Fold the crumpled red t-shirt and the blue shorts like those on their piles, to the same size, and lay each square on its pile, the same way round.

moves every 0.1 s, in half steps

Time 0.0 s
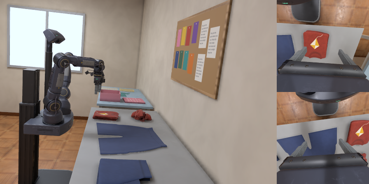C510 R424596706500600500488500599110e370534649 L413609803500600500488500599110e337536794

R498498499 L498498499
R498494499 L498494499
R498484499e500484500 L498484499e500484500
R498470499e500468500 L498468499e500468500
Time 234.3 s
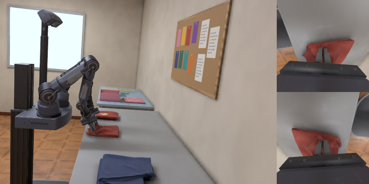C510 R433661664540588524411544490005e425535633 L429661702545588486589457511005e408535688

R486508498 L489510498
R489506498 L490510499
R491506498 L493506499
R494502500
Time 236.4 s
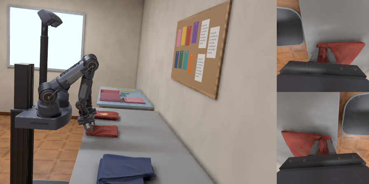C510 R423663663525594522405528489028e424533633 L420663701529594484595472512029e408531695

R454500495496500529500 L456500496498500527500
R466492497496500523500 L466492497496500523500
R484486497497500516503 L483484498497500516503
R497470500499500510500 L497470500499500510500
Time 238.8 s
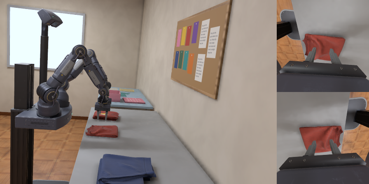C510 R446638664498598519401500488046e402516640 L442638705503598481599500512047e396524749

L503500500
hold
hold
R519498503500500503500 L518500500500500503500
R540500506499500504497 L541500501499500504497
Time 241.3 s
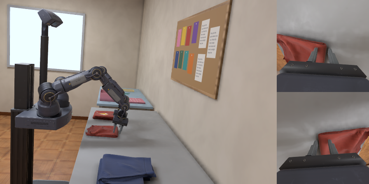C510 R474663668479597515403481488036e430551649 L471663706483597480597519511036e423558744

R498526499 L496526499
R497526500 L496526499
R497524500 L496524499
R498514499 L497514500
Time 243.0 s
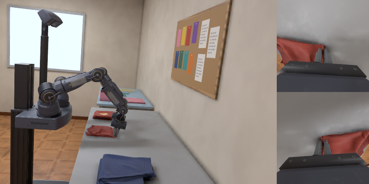C510 R472668668479597515403481488008e431554649 L468668706484597480598519512008e424560744

hold
hold
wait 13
R497496497 L494498500
R497490497 L494492500
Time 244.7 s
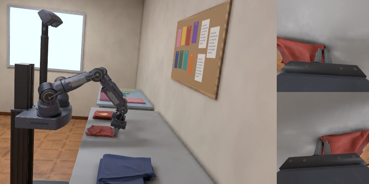C510 R471668668479597515403481488007e431553649 L467668706484597480597519512008e424560744

R497482497 L496484499500500503500
R496476499499500502500e495492506 L497476497
R496472499499500504500e492490506 L498470499500500503500
R497468500 L497468500500500503500
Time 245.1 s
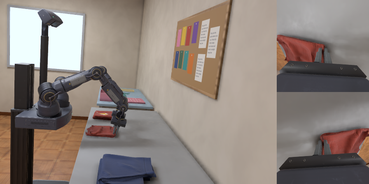C510 R471663668477596514403479488007e430551650 L467663706482596480597521512007e423557745

R498468499500500503500 L497468500500500503500
R498468499500500503500 L496468499499500504500
R496470499499500504500 L496468499
R496470499499500504500 L498468499500500503500
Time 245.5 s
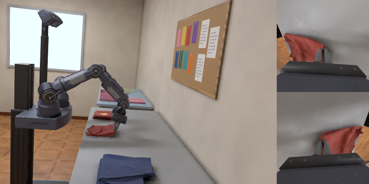C510 R470657668475596514404476488007e428547649 L466657706479596480597523512007e422554745

R497470500 L497472497500500503500
R498474499500500503500 L497474497499500504500
R497480500 L497478500
R497484500 L497484500
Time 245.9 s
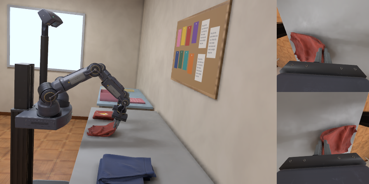C510 R470652668473595514404475488007e427545648 L466652706477595479596525512007e421552745

hold
R498496499 L498496499
hold
hold
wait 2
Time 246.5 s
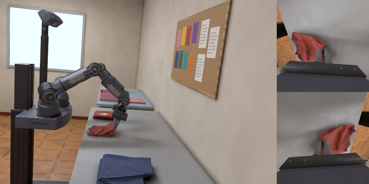C510 R470651668473595514404475488007e427544648 L466651706477595479596526512007e420551745

R497488497 L496490499
R496476499501500498500 L496478499500500497500
R496464499501500496500 L496464499501500496500
R496458499500500494500 L496456499502500494500
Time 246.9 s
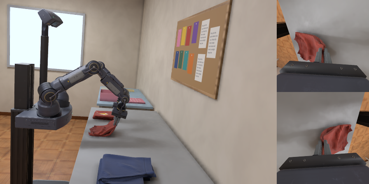C510 R470646668475596514403477488007e425541647 L466646706479596480596524512007e419548745

R497450497501500493500e476468500 L494450498501500493500
R497444500501500493500 L496444499501500493500
R498444499501500493500 L497444500501500493500
R498444499501500493500 L498444499501500493500
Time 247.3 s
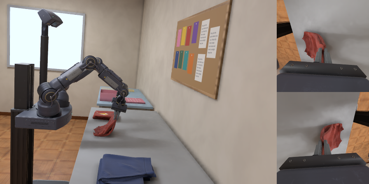C510 R470635668480597515402482488007e419533646 L465635706484597480598518512007e413540746

R501442498501502490500 L501442498501500490500e474470509
R503442500501500487500 L503442500502500486500
R503442500502500486500 L504440501502500486500
R506440500503500484500 L506440500502500486500
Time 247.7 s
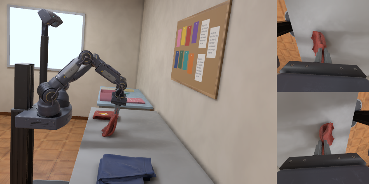C510 R471623668490598516401491488007e412525644 L466623706494598481599509512007e407532747

R508440499503500484500 L507442501502500486500
R510442501502500486500e468476494 L510442501503500484500
R510448501502500486500e470480498 L510446501502500486500
R511450502502500486500 L513448501502500486500
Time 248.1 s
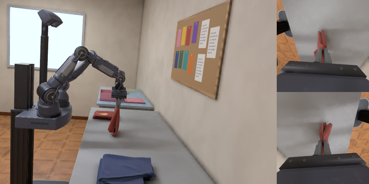C510 R473611668500598518401502488007e405519642 L469611706504598483599498512007e400526747

R520448501502500483500 L519448503502500483500
R527450502502500483500 L527450502502500483500
R534452503502500483500 L534452503502500483500
R543452505502500483500 L543454503503500484500
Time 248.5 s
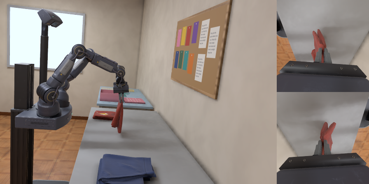C510 R480601669512598519402514488007e401516640 L475601707516597484598486512007e396523746

R549456505503500484500 L547458507503500484500
R551462505503500484500 L552462508502500483500
R549472505502500486500 L549470505500500484500
R549476505502500486500 L549476505502500486500
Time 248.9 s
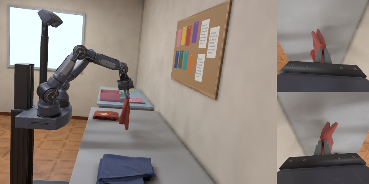C510 R491594670522595520404525488007e403517640 L486594708527595485596475512007e398523745

R549480505502500486500 L549480505503500487500
R549484505502500489500 L550484504502500489500
R551486505501500490500e527524515 L551484505501500490500
R553486506501500490500e531528516 L553486506501500490500
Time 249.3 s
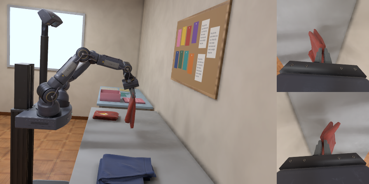C510 R502591672530593521406533488007e408521641 L498591710534593486594467511007e403527743

R554488507502500489500e533530510 L554488507502500489500
R556488506502500489500 L556490506502500489500
R554492505502500489500 L554490505501500490500
R549492505502500491500 L549492505501500490500
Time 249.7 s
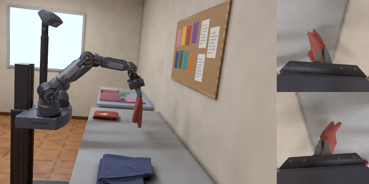C510 R514589673537590522409540489007e415527643 L510589711540591487591461511007e409532740

R539494504501500493500 L539496504502500491500
R527496502500500494500 L529496504
R514498502501500496500 L514496502500500497500
L503498500
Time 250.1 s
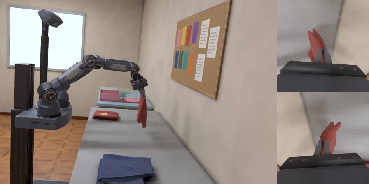C510 R520589674539589522410542489007e419532643 L515589712543589487590458511007e413536738

hold
hold
hold
hold
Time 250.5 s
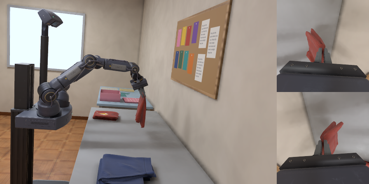C510 R519589674539589522410543489007e419532643 L515589712543589487590458511007e413536738

hold
L497498497
hold
hold
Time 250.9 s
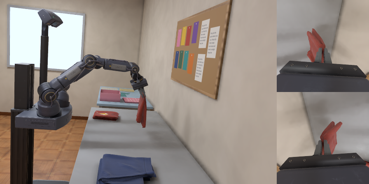C510 R519589674539589522410543489007e419532643 L515589712543589487590458511007e413536738

hold
hold
hold
hold
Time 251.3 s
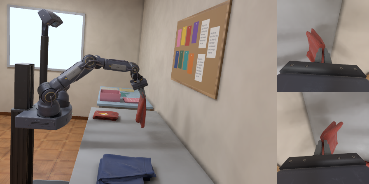C510 R519589674539589522410543489007e419532643 L515589712543589487590458511007e413536738

hold
B500504500
B498512500
B496521500
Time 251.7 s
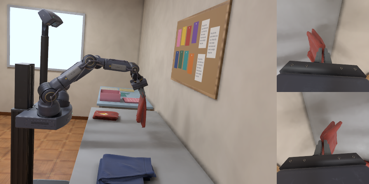C510 R519589676539589523410542489007e419532645 L514589714543589488590458510007e412536740

B494531500
B492540500
B491547500
B489554500
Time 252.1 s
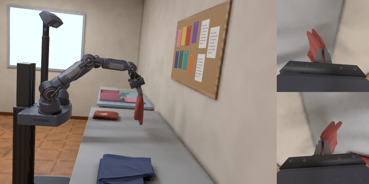C510 R513589693539589523410543489007e414532660 L509589731543589487590458511007e407535755

B488559501
B487563501
B487567500
B486571500
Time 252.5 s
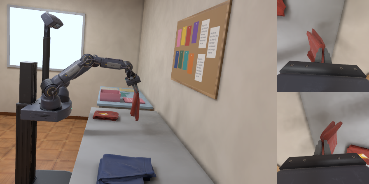C510 R505589720539589523410543489007e406532686 L500589758543589487590458511007e399535781

B486570501
B486569501
B487568500
B487565500
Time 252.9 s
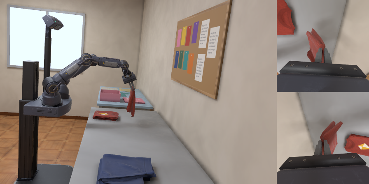C510 R495589749539589522410543489007e396532715 L491589787543589487590458511007e390536809

B488561501
B489556501
L497496497 B490550500
B492542500
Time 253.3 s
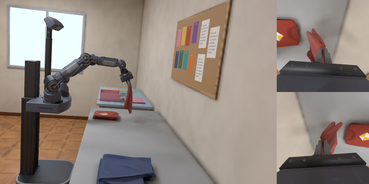C510 R488589772539589522410543488007e389532738 L483589809543589487590458511007e382536833

B493534500
B495525500
B497515500
B499507500
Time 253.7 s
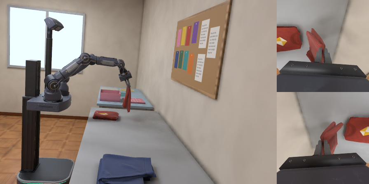C510 R485589781539589522410543488007e385532749 L480589818543589487590458511007e379536843

hold
hold
hold
hold
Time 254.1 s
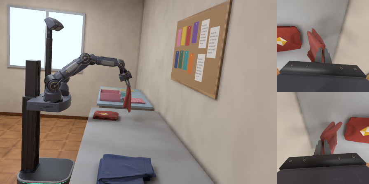C510 R485589780539589523410543488007e385532749 L481589818543589487590458511007e378535844

hold
hold
hold
hold
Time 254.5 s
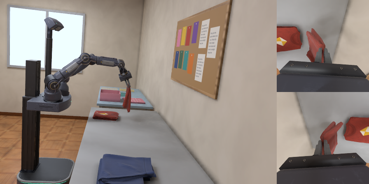C510 R485589780539589523410543488007e385532749 L481589818543589487590458511007e378535844

hold
hold
hold
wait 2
R506500500 L506500500500500497500
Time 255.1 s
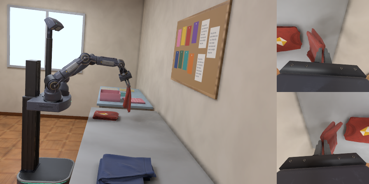C510 R485589780539589523410543488007e385532749 L481589818543589487590458511007e378535844

R516502500501500496500 L514502502
R523508501 L524506503501500496500
R528510501501500493500 L528508501501500493500
R530512499501500493500 L530512502502500491500
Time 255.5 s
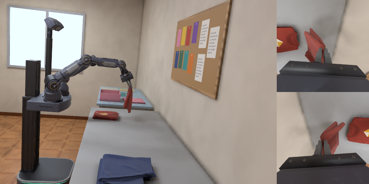C510 R490590781542588523412545489007e388536749 L485590818546588488589455511007e381539842

R528514501502502491500 L530514502502500491500
R527518502501502490500 L527518502502500491500
R521520503501500490500 L523520501501500490500
R516520500502500491500 L516520503501500490500
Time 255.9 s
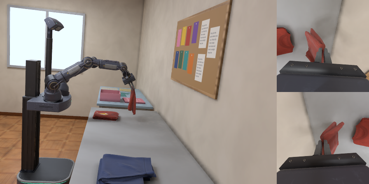C510 R496594781547585523414551489007e391540750 L492594819551585489586450510007e384543841

R511522499501500493500 L510522501501500493500
R508528499501500493500 L507528501501500493500
R506532500 L506534500
R503534500501500496500 L503534500501500496500
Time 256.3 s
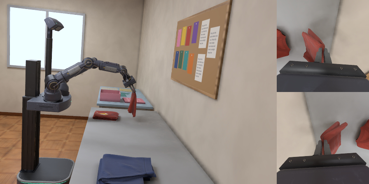C510 R499600781551583524417554490007e392541750 L494600819555583489583446510007e385544842

R500530500501500496500 L498530499501500496500
R491526498501500496500 L490526499
R481522497 L483522498500500497500
R471520496500500497500 L474520496500500497500
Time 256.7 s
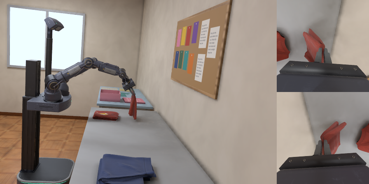C510 R498607781553581524418556490007e392540750 L493607819557581489582444510007e384544844

R467520495 L467520495
R464518495 L464518495
R466516494 L464516495501500498500
R466516494501500498500 L464516495
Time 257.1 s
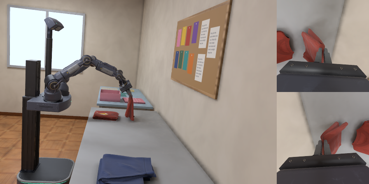C510 R491611780554581524418557490007e388535750 L487611818558581490582443510007e380539846

R466516497500500497500 L467516495
R467516495e485486505 L467514495498500499500
R467514495 L467514495500500497500
R467512495 L467512495
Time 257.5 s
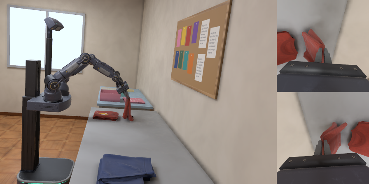C510 R485615780555580524419558490007e384531750 L480614818559580489581442510007e377535846

R466512494501500498500 L467512492
R466512494 L466510494
R467510495 L464510495501500498500
R466508497500500497500 L464508495500500497500
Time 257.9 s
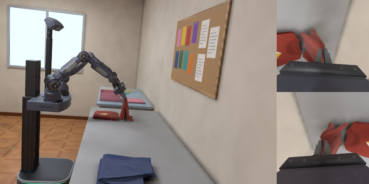C510 R478617779555580524420559490007e381527748 L473617817559580490580441509007e374531845

R464508495 L466508494500500497500
R464506495 L466506497
R464506495500500497500 L464506495501500498500
R466504494 L464504495
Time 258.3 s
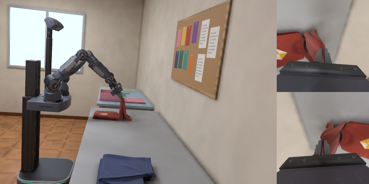C510 R471619778557579524421560490007e378524746 L466619816561579490579440509007e370526843

R464506493 L464504493500500497500
R466506494501500498500 L466506494
R464506495 L464508495500500497500
R464506495500500497500 L464508495
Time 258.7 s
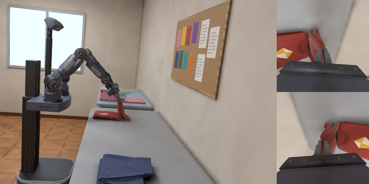C510 R464621777558578525421561491007e375521744 L459621815562578490578439510007e367522838

R466506494500500497500 L466506494501500498500
R464508495500500497500 L466508494501500498500
R466508494 L466508494501500498500
R466510497500500497500 L464510495500500497500
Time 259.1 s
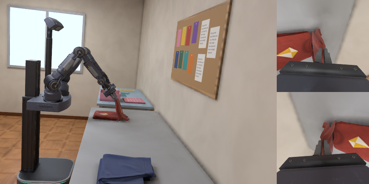C510 R457622776559577525422562490007e373519743 L452622814563577490578438509007e364518830

R466510497 L466510497500500497500
R467508495501500498500 L467508495
R473506495501500498500 L471506496501500498500
R477506496 L477506496
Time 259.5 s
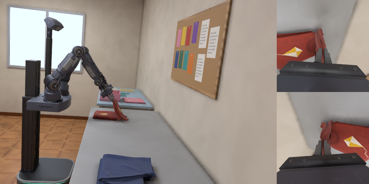C510 R450624775560576525423564491007e372517741 L446624813564576490577437509007e362516820

R483504498500500497500 L481504497501500498500
R489500498
hold
hold
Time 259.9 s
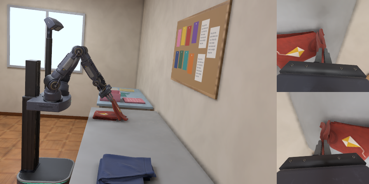C510 R448625775561575525424564491007e371517740 L444625813565576490576436509007e361516817

hold
L497498500
hold
L496498502
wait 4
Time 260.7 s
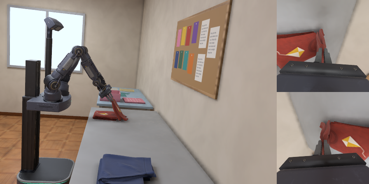C510 R448625775561575525424564491007e371517740 L444625813564576490576436509007e361516817

Le503502505
Le502502513
Le503500518
R496500499 L496500499e502500513
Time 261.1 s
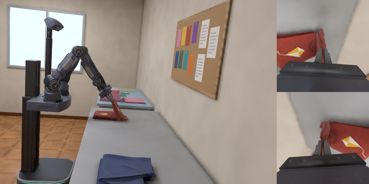C510 R448625775561575525424564491007e371517740 L444625813564576491576436509007e361516819

R490502499 L490502499500500497500e502500501
R486506498 L484504497e499502489
R480506499501500498500 L480508496500500497500e500502479
R477508496501500496500 L477510496e499502473
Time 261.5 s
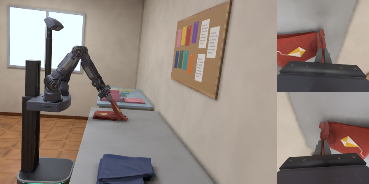C510 R446626775561575525424565491007e371517740 L441626813566575490575435509007e360516817

R474512496e508502488 L473512498500500497500e499504470
R473514495500500497500 L471512496501500496500e501504469
R471514496500500497500 L471514496e501506469
R471514496500500497500 L473514495500500497500e502506470
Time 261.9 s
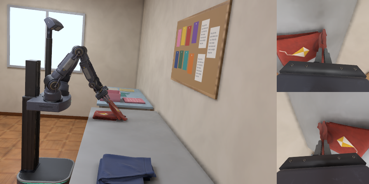C510 R441629774563574525426566491007e372517738 L436629812567574491574433509007e360517811

R471514496500500497500 L471514496500500497500e504508471
R474514496501500496500 L473514498e505510473
R474516496 L474516496501500496500e508512472
R474516496500500497500 L473518498e508514472
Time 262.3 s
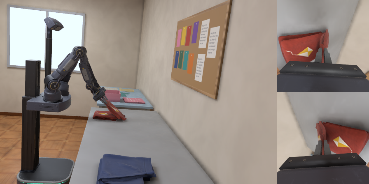C510 R435633773564572525427568491007e374518738 L430633812569572491573432509007e361519805

R473516498501500496500 L474516496501500496500e508514472
R473518498501500496500 L474516496e509516474
R476518497 L476518497500500497500
R476518497500500497500 L476518497501500496500
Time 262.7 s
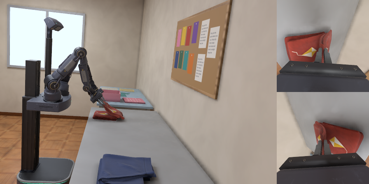C510 R430637773566571526429570492007e377521739 L425637811570571491571430508007e363522799

R474518496501500496500 L474518496501500496500
R477518496501500496500 L474518496501500496500
R476520497501500496500 L476520497500500497500
R476520497501500496500 L476520497500500497500
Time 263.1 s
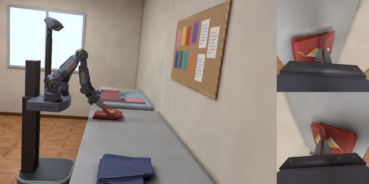C510 R426641772568568526431572492007e380524741 L421641810572569491569428508007e365527793

R476520497 L477520499501500496500
R477518496500500497500 L476518497501500496500
R476518497500500494500 L476520497500500497500
R476520497 L477520496500500497500
